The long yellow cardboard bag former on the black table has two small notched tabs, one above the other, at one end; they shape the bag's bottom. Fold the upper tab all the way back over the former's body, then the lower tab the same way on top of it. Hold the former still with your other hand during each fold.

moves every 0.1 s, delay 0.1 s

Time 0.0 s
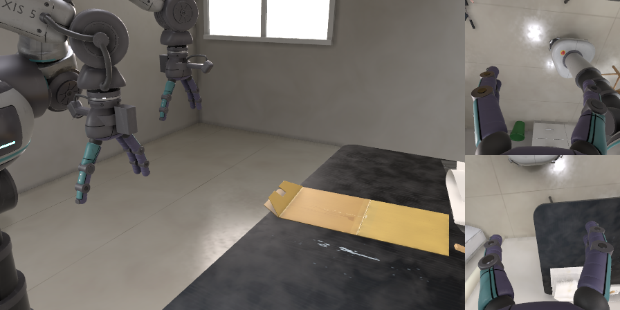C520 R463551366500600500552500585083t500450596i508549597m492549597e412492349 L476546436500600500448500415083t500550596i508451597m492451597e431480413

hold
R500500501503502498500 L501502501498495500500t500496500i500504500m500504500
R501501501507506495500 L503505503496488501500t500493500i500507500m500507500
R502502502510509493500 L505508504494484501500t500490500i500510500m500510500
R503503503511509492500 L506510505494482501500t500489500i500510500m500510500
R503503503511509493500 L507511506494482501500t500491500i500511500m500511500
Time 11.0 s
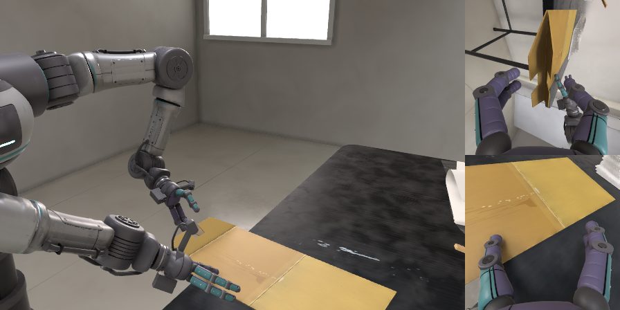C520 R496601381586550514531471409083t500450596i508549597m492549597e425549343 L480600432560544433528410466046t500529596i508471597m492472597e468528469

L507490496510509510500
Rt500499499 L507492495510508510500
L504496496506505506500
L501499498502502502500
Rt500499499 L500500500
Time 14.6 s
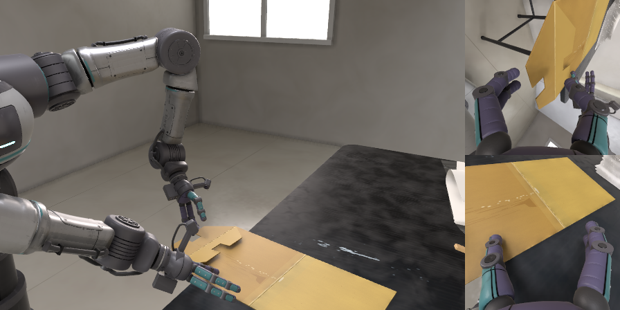C520 R496601381586550514531472409083t500450596i508549597m492549597e426549343 L483603430543560433533420450046t500529596i508471597m492472597e471522460

L508499493
L515497488
Rt500498498 L512490491
L506483495
L506480496
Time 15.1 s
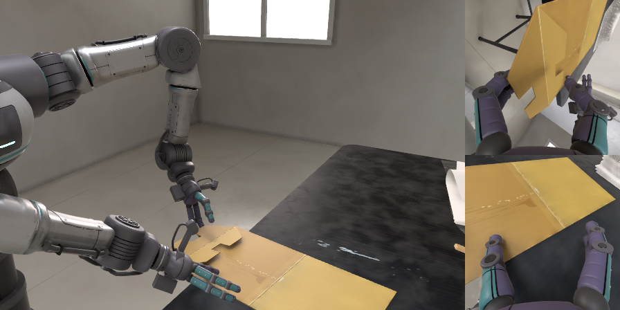C520 R496601381586550514531472409083t500450596i508549597m492549597e426549343 L488600426543560433533420450046t500529596i508471597m492472597e471518457

L508480494i500501500
L512483490
L515487487
Rt500498500 L517493486
L517500486
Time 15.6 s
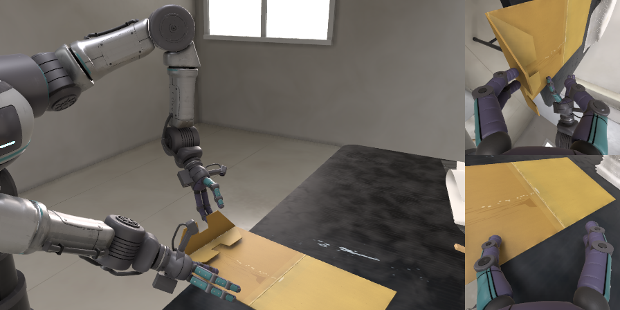C520 R496601381586550513531471409083t500450595i508549597m492549597e426549343 L493592422543560433533420450047t500529596i508471597m492472597e470511454

L516507487
L514512489
L510513493
L505511496
L502507499
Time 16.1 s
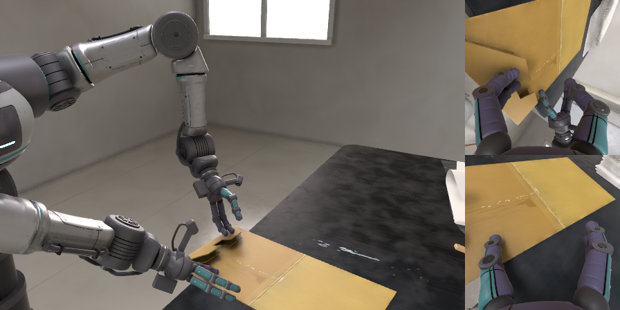C520 R496601381586550514531472409083t500450596i508549597m492549597e426549343 L500596416543560433533420449046t500529596i508472597m492472597e473515450

L500502500
L496494503
L492488507499500499500
L488490513497496497500
Rt500499499 L484497519494492495500t500498500i500502500m500502500e496504517
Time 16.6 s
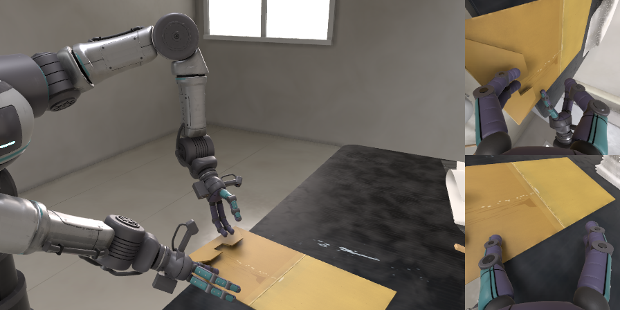C520 R496601381586550514531472409083t500450596i508549597m492549597e426549343 L499595417544560433532420450046t500529596i508472597m492472597e472514451

L482504523492490494500t500495500i500505500m500505500
L482510522492490494500t500491500i500509500m500509500
L485517517492490494500t500489500i500511500m500511500
L489520512493491494500t500496500i500503500m500504500
L494513508496494496500t500487496i500510497m500510497
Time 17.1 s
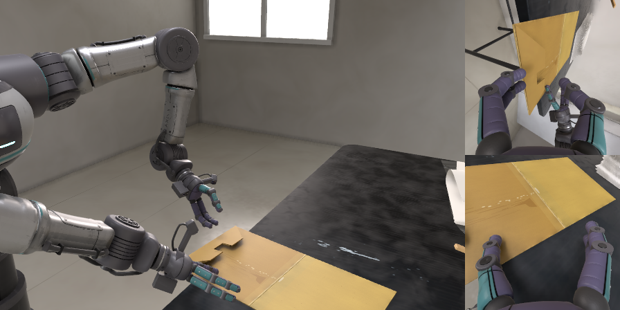C520 R496601381586550514531472409083t500450596i508549597m492549597e426549343 L491598427561545435531411467031t500521596i508479597m492479597e470524463

L498504503t500498500i500502500m500502500
Lt500495499i500504500m500504499
Lt500489496i500509498m500510497
L501501499499500499500t500502501i500500501m500499501
Rt500499500 L506508495496500496500
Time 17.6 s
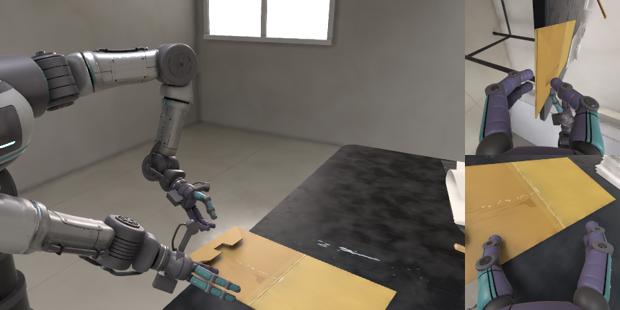C520 R496601381586550514531472409083t500450596i508549597m492549597e426549343 L489601429566540436529409472009t500509593i508489595m492489595e469530467

L511515491493500493500
L513512490495500495500
L512505490498500498500m500499500
L510501491i500499500
Rt500499500 L507500494
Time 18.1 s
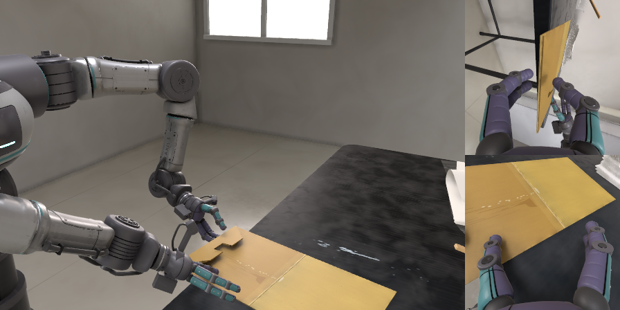C520 R496601381586550514531472409083t500450596i508549597m492549597e426549343 L494606425568531434522405479021t500516596i508485597m492484597e470538465

L504500497
Rt500499500
hold
Lt500498500i500502500m500502500
Lt500495500i500506500m500505500
Rt500499499 Lt500495500m500505500
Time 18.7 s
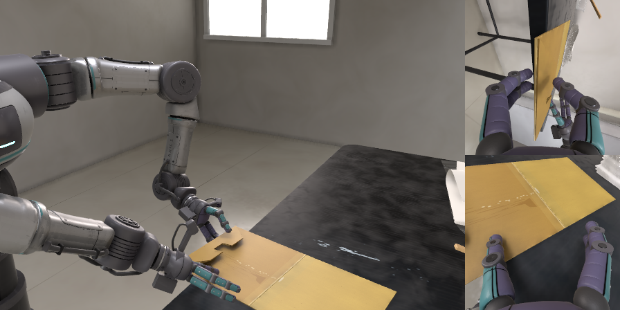C520 R496601381586550514531472409083t500450597i508549597m492549597e426549343 L496606423568531434522405479019t500516596i508485597m492485597e471538464

Lt500495500i500506500m500505500
Lt500495500i500506500m500506500
Lt500495500i500506500m500505500
Lt500495500i500506500m500506500
Lt500495500i500501499m500501499
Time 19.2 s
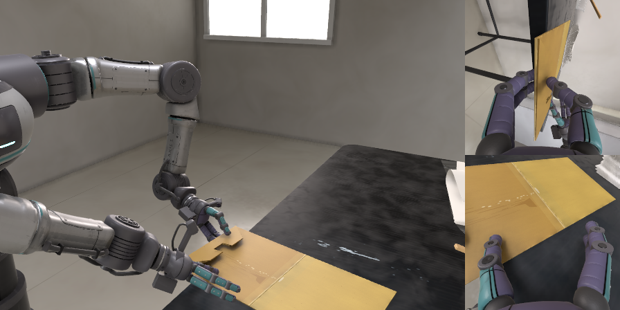C520 R496601381586550514531472409083t500450596i508549597m492549597e426549343 L496606423568531434522405479006t500509596i508492598m492491597e471538464

Lt500495498i500506497m500505498
Lt500486492i500514493m500513494
Lt500479484i500521488m500520489
Lt500477482i500523486m500522487
Lt500478484i500523486
Lt500479485
Lt500480485
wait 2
R493486499498501500500 L506500509500497500500
R486471498 L513500519500495500500
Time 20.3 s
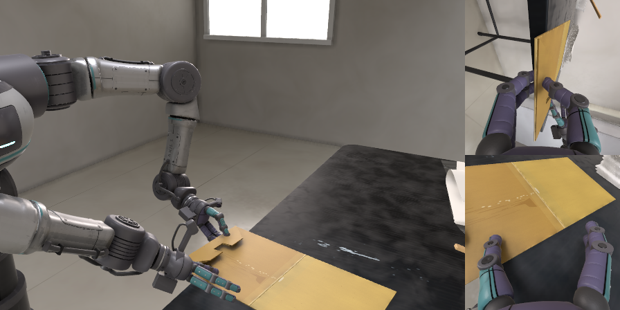C520 R495599381586550513531471409083t500450596i508549597m492549597e426547342 L497606425569531435523405479000t500505595i508494597m492493597e471538464

R476464497499501500500 L518499526500494500500
R466465496 L522499531500493500500
R460468495500501500500e491475474 L525500536500493500500
R458472495500501500500t500501500e489481477 L527500540500493500500
R459477495 L528500542500493500500
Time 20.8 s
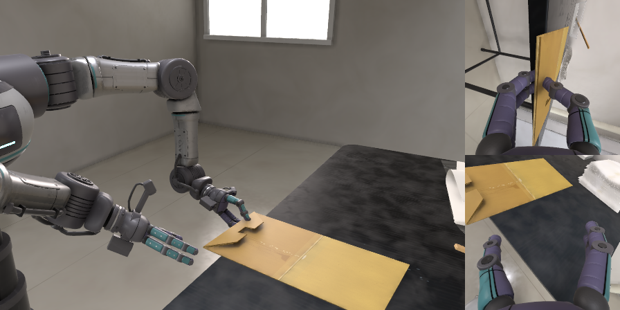C520 R479582379586550511529470409083t500449596i508549597m492549597e423534332 L508606440576531443525405482000t500505595i508494597m492493597e468538468

R464482496500501500500 L529500542500494500500
R478490497 L529500542500494500500
R492497499 L528500541500493500500
L527500538501493500500
L524499534501493500500
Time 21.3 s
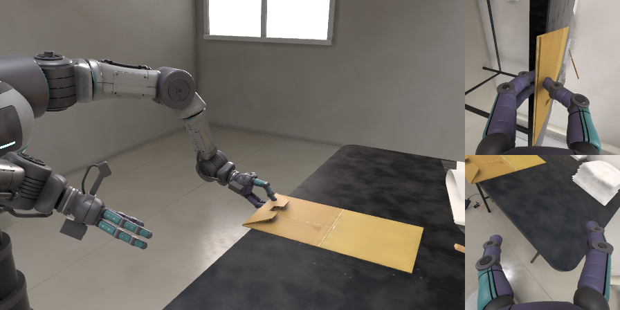C520 R467576377586550510528470409083t500450596i508549597m492549597e420528325 L525606465583531453527405485000t500505595i508494597m492494597e467545469

L520499528500493500500
L516500521500493500500
L509500512
hold
hold
